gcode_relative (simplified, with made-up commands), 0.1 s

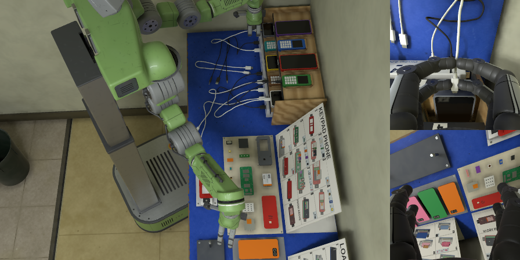R 99 -601 1006, 0 0 -100, 70 71 0, 126, tips 18 -74 147, 18 74 147, -18 74 147, -18 -74 147. L 650 148 905, 1 -1 -100, 47 88 0, 0, tips 18 8 131, 18 -5 131, -18 -11 130, -18 12 130. Base. Camera -124 -968 2527, 17 44 -88, 88 -47 -6

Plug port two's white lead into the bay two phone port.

T2 G91 G1 X1.8 Y-0.9 Z-0.8
